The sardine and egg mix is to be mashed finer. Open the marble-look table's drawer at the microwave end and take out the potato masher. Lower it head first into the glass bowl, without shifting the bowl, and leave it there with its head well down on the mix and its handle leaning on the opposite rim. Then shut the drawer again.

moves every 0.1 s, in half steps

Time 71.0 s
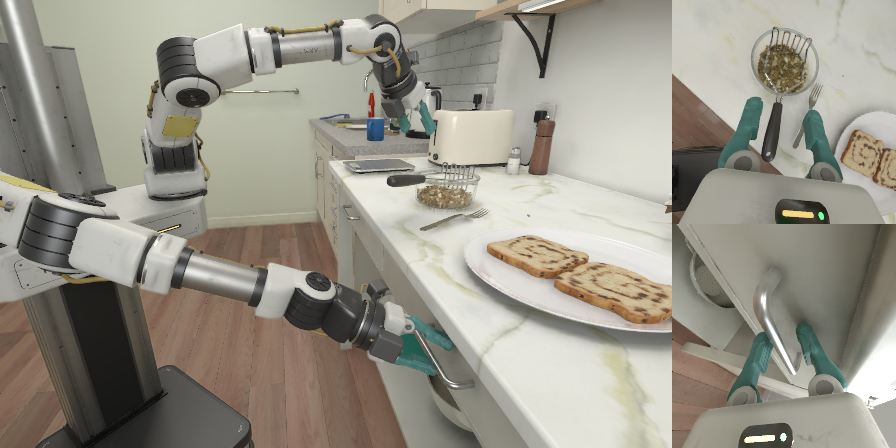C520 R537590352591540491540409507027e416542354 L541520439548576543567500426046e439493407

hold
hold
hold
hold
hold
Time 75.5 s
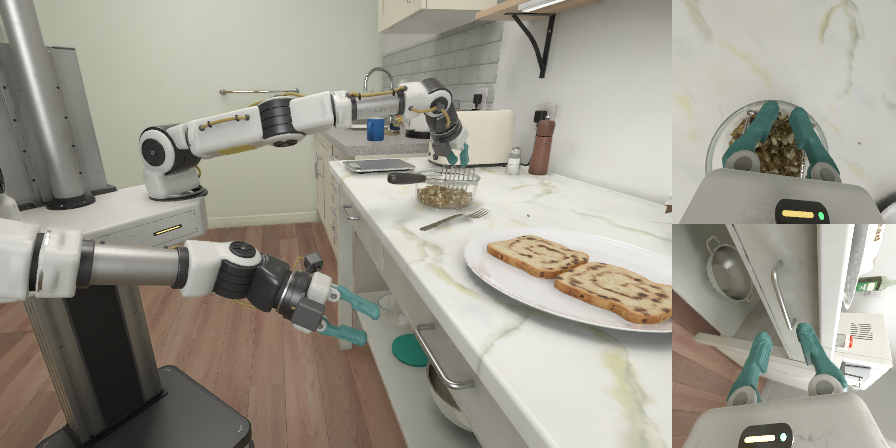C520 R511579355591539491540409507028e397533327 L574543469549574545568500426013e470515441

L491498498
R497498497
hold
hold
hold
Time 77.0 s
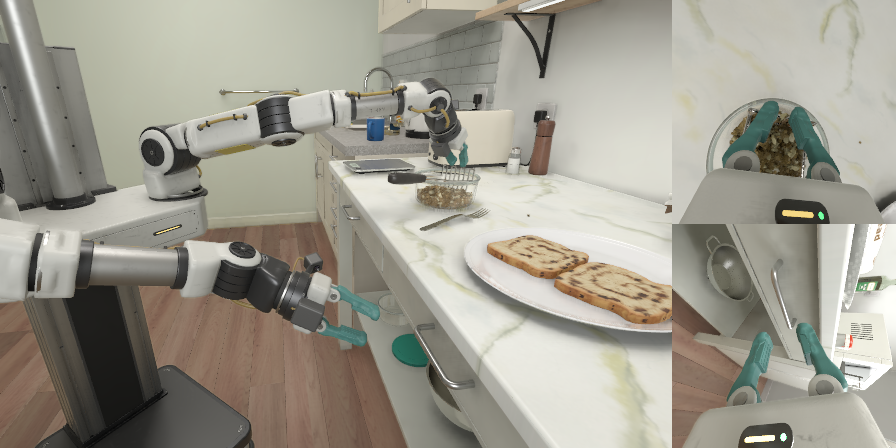C520 R511579355591539491540409507028e397533327 L574543469549574545568500426013e470515439

hold
hold
hold
hold
L493474499
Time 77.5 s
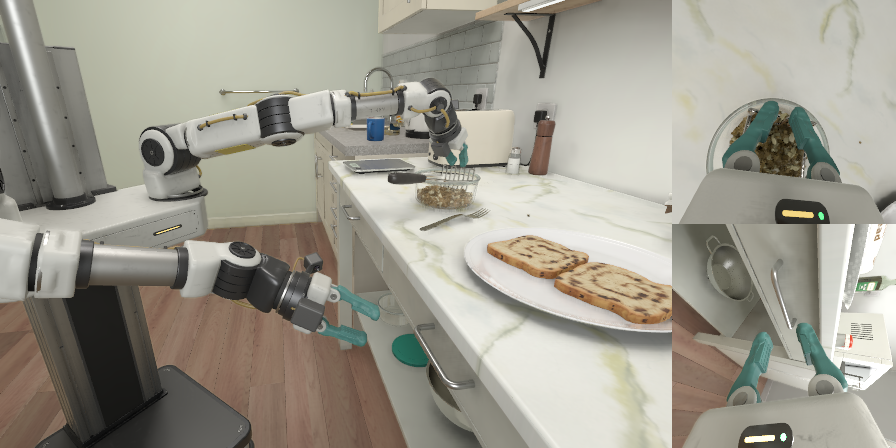C520 R511579355591539491540409507028e397533327 L574543469549574545568500426013e470515439

L488450495
R497496500 L470434476497500503500
L449432455495500506500
L431434439492500509500
L422438431491500510500
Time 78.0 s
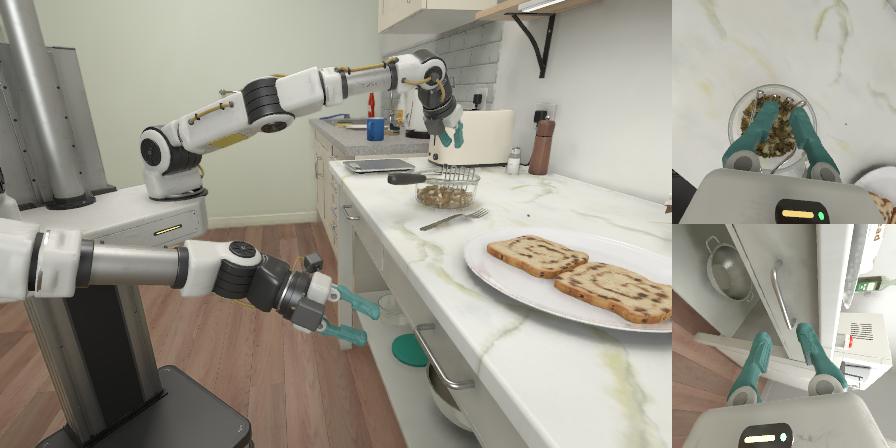C520 R511579355591539491540409507028e397533327 L566529462547577543568499426013e464505431

L418442430489500512500
L421444433489500512500
L433454443491500510500
L451466459494498510500
L472482478
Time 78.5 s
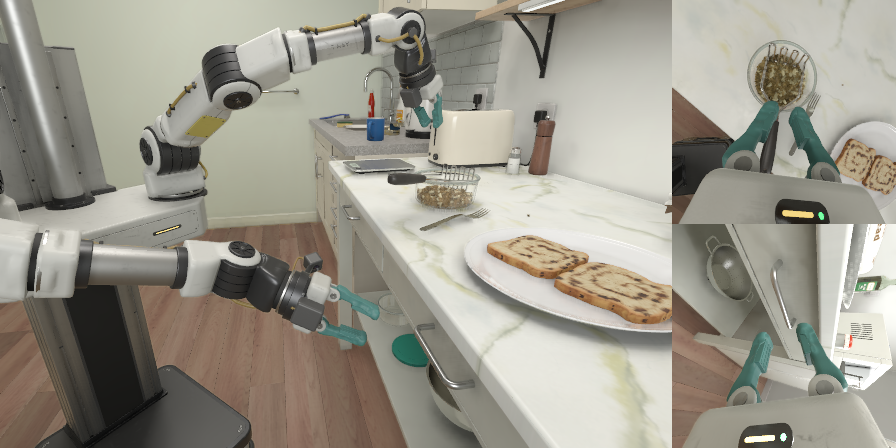C520 R511579355592539491540409507028e397533327 L549518447540584536567499426013e453495420

hold
L496498499500500500500
hold
hold
hold
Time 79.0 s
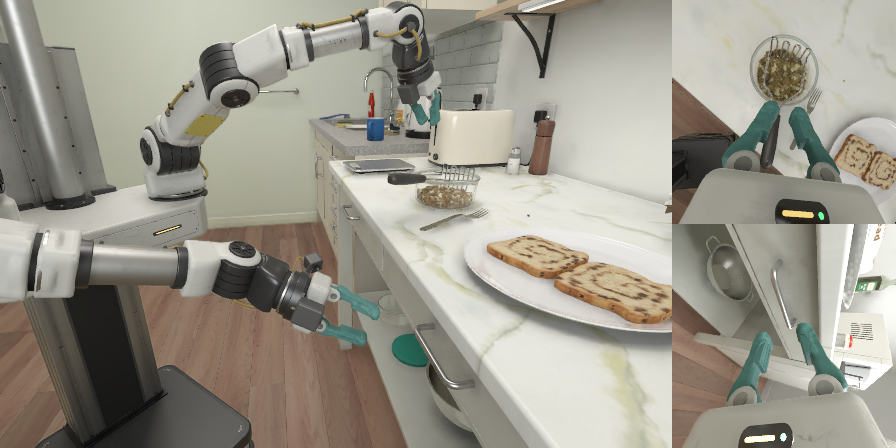C520 R511579355591539491540409507028e397533327 L548517446539585536568500426013e452494419

hold
hold
L500498500
hold
hold
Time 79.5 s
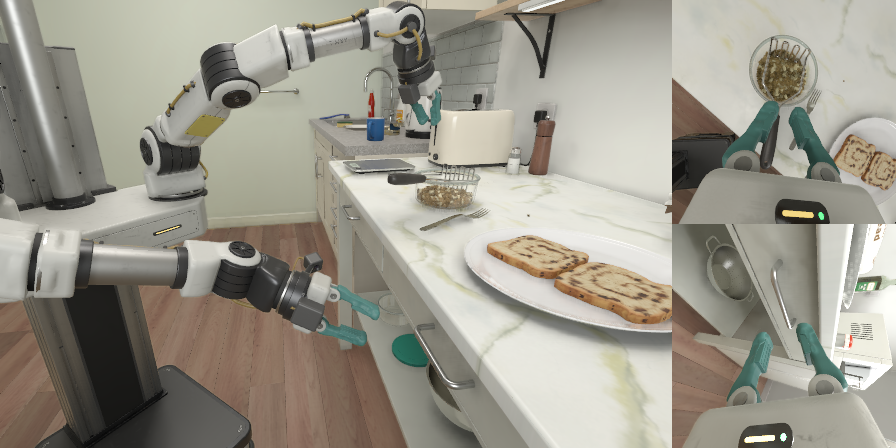C520 R511579355591539491540409507028e397533327 L549517446539585536568500426013e452494420

hold
hold
hold
hold
hold
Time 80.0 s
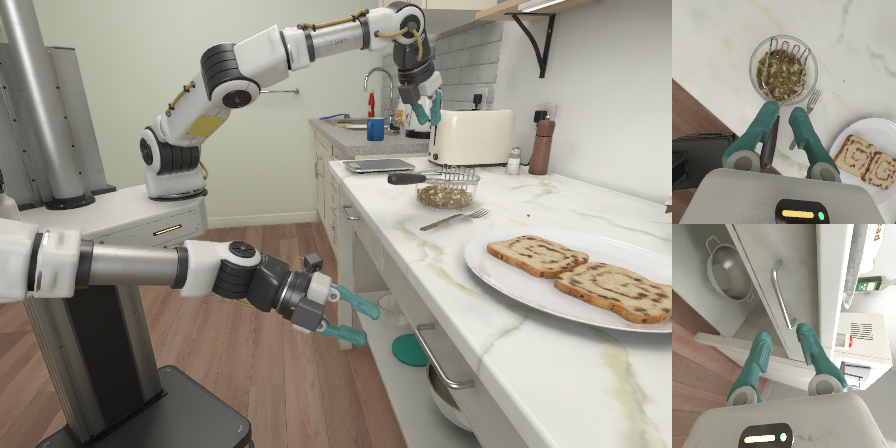C520 R511579355591539491540409507028e397533327 L549517446539585536568500426013e452494420

hold
hold
hold
hold
hold
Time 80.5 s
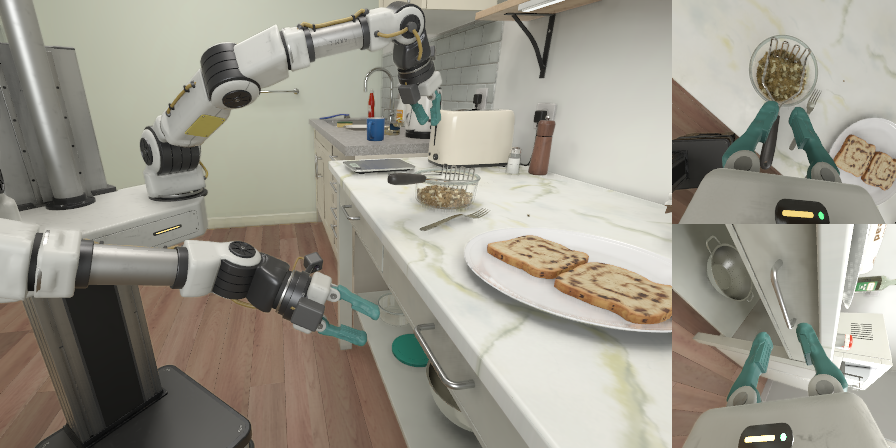C520 R511579355591539491540409507028e397533327 L549517446539585536568500426013e452494420

hold
hold
hold
hold
hold
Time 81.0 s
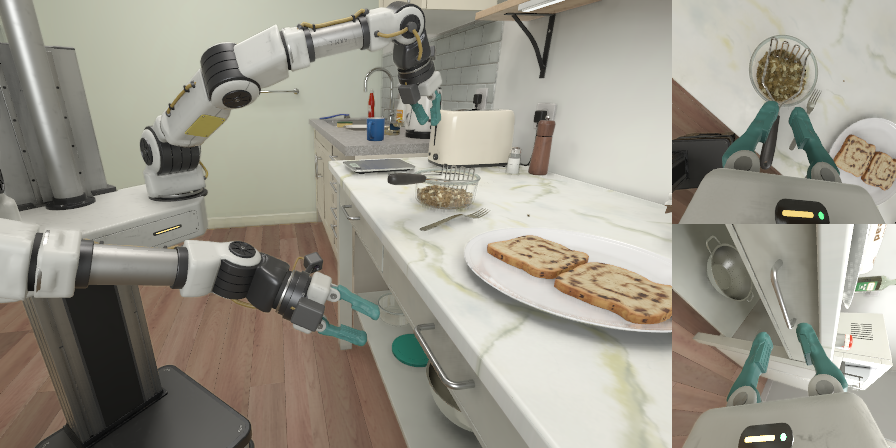C520 R511579355591539491540409507028e397533327 L549517446539585536568500426013e452494420

hold
hold
hold
hold
hold
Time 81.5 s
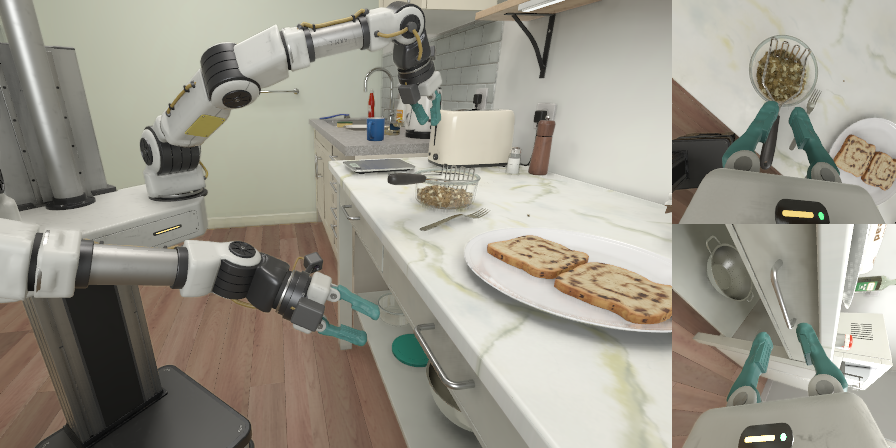C520 R511579355591539491540409507028e397533327 L549517446539585536568500426013e452494420

hold
hold
hold
hold
hold
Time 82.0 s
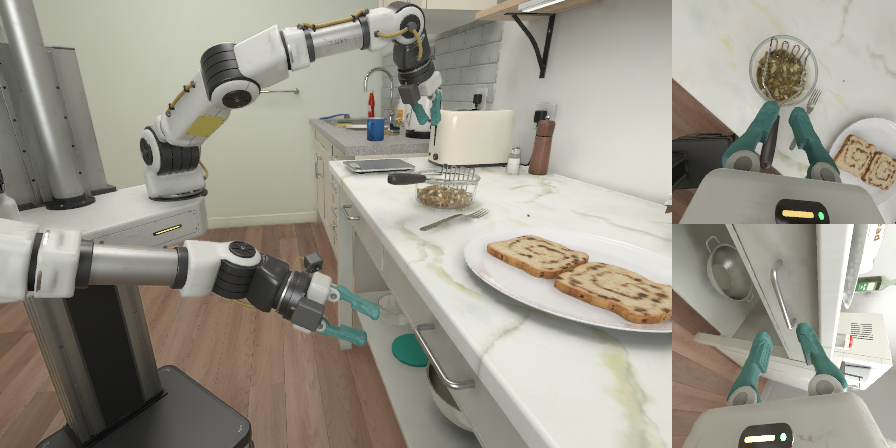C520 R511579355591539491540409507028e397533327 L549517446539585536568500426013e452494420

hold
hold
hold
hold
hold
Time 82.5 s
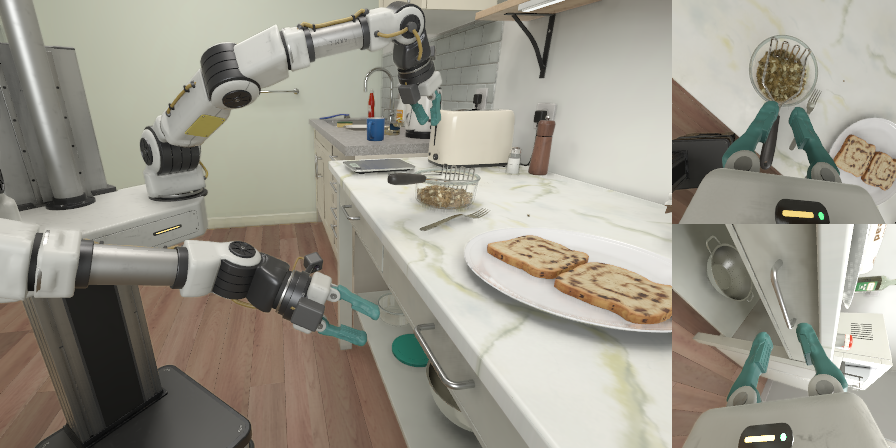C520 R511579355591539491540409507028e397533327 L549517446539585536568500426013e452494420

hold
hold
hold
hold
hold
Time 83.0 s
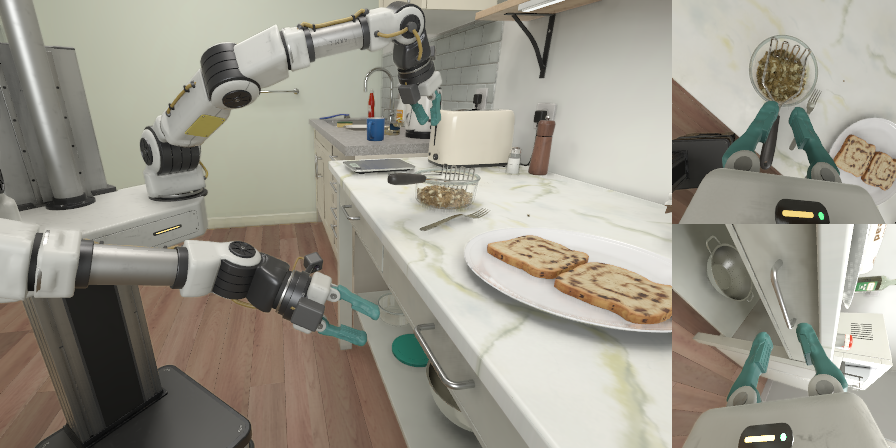C520 R511579355591539491540409507028e397533327 L549517446539585536568500426013e452494420

hold
hold
hold
hold
hold
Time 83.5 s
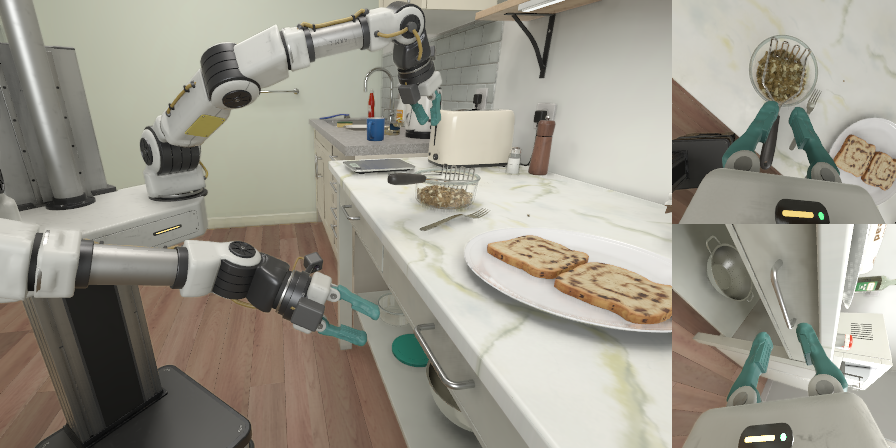C520 R511579355591539491540409507028e397533327 L549517446539585536568500426013e452494420

hold
hold
hold
hold
hold
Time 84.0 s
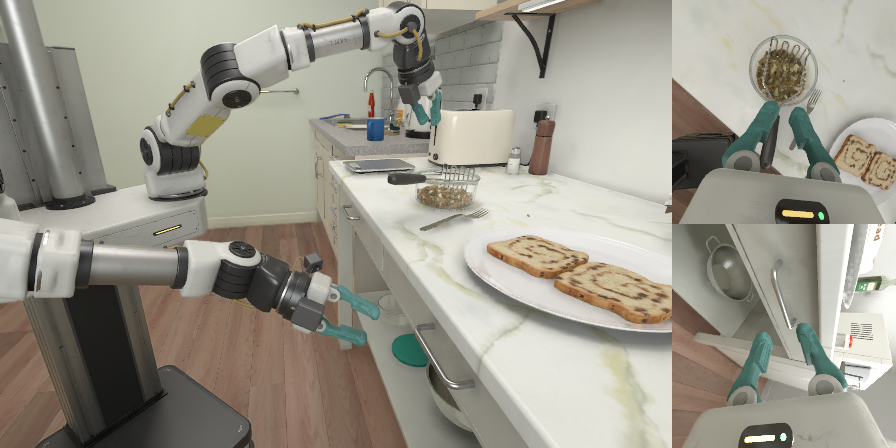C520 R511579355591539491540409507028e397533327 L549517446539585536568500426013e452494420

hold
hold
hold
hold
hold
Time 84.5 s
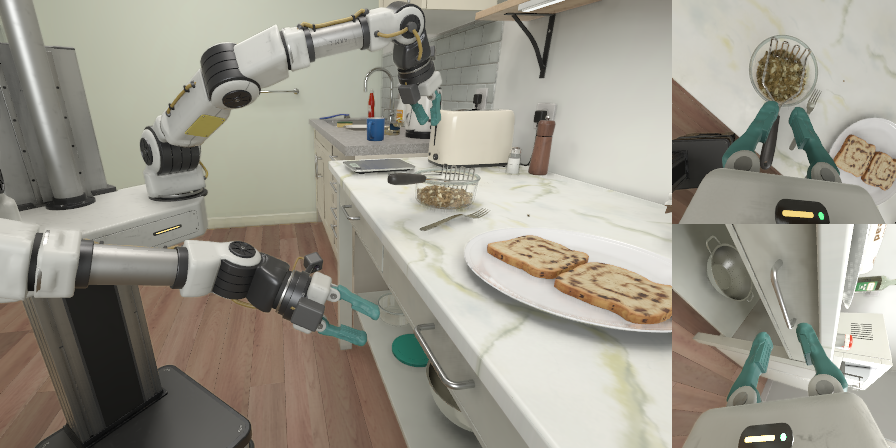C520 R511579355591539491540409507028e397533327 L549517446539585536568500426013e452494420

hold
L514512518503500497500
L533528535505500494500
L556546555508500491500
L566554564509500490500
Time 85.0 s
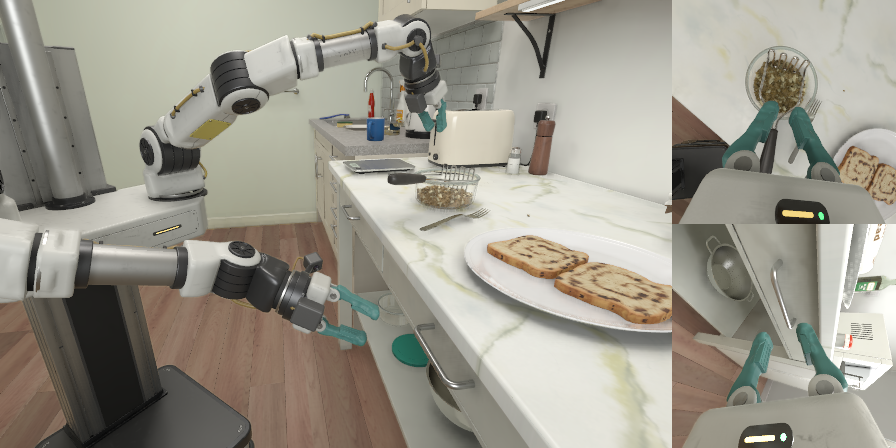C520 R511579355591539491540409507028e397533327 L553521450541583538568500426013e457498423

L574560571511502488500
L574560571511502488500
L565560563508500488500
L551558551506500490500
L529550531
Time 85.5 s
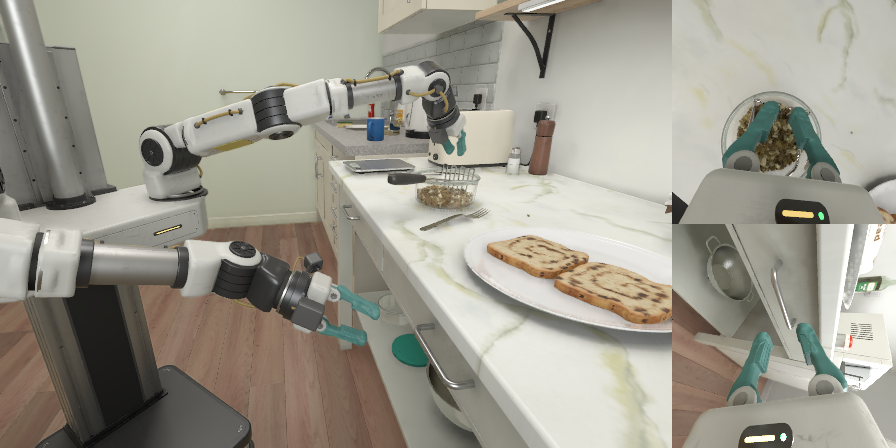C520 R511579355591539491540409507028e397533327 L571536466547576544568500427013e469512439

L511538512
L500522500
L497516500
L497510500
L497510500
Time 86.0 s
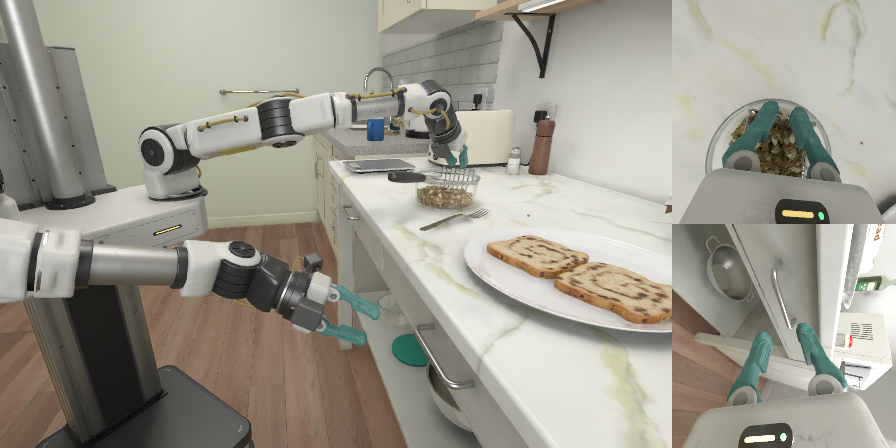C520 R511579355591539491540409507028e397533327 L574544469549575545568500426013e470516439

L497506500
hold
hold
hold
hold
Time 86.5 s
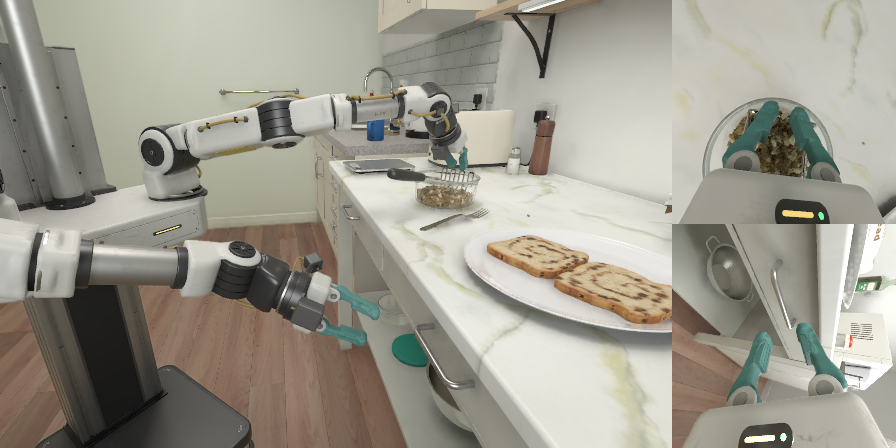C520 R511579355591539491540409507028e397533327 L574545469549575545567500426013e470516439

hold
hold
R497498500500500500540 L494476500501500499540
R497498500500500500540 L493454496500500500540
R497498500500500500540 L476436482499500501540
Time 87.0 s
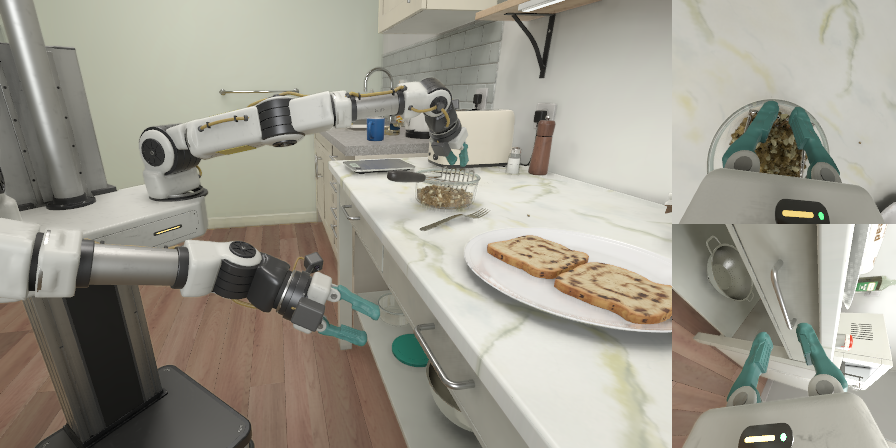C520 R512579355591539491540409507028e397533327 L574543469549574545568500426013e470515440

R497498500500500500540 L458432466497500503540
R497498497500500500523 L440434447496500504540
R497498497 L431440439495500506500e452440428
L427442435493500507500e447442437
L425444437492500509500e447450448
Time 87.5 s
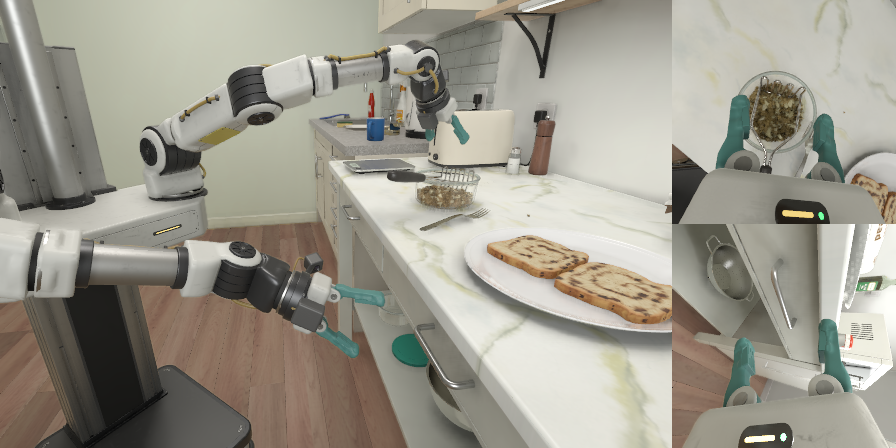C520 R511579355591540491540409507072e397533327 L561526457547578542567499426072e460501425

L427444438492500509500
L431448439493500507500
L443456450496498507500
L457468464498498506500
L476482482
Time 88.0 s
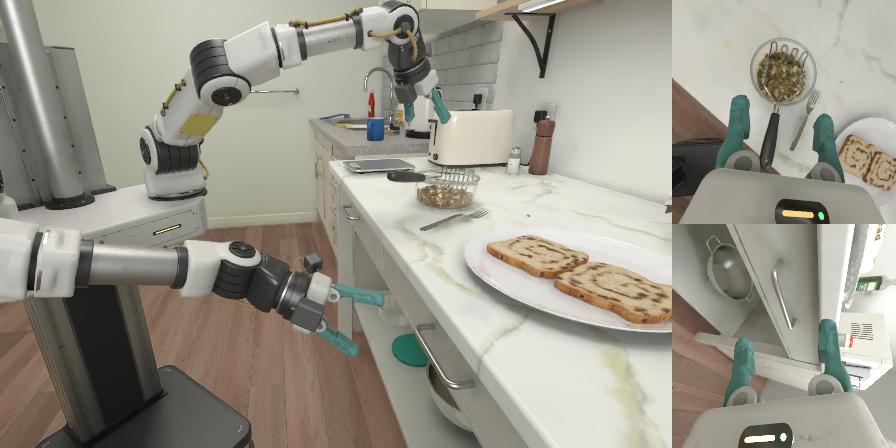C520 R511579355591540491540409507072e397533327 L546515444542582538567500426072e449493416

L490492494499500501500
hold
hold
hold
hold
